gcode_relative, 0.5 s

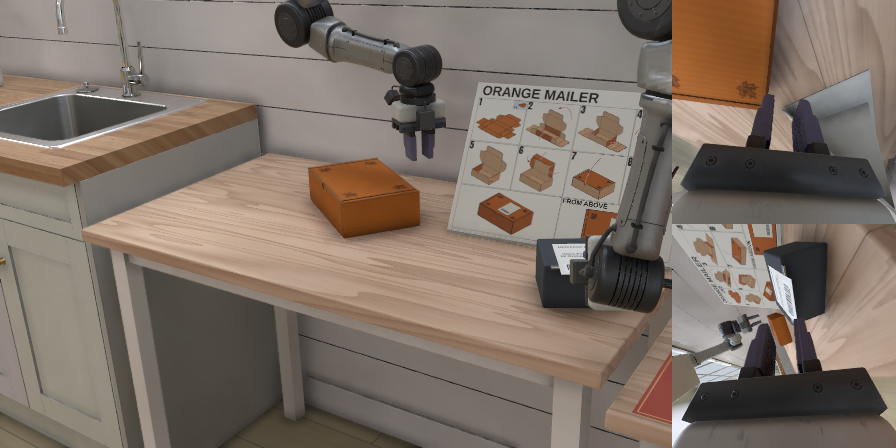R 13 -435 895, 59 73 -34, -22 -27 -94, 24. L 125 125 918, 0 0 -100, 96 -27 0, 24. Base. Camera -832 -1148 1395, 47 80 -36, 85 -53 -6

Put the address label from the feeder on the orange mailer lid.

T1 G91 G1 X30.2 Y39.7 Z-30.2 A0.0 B0.0 C0.0 S15.7
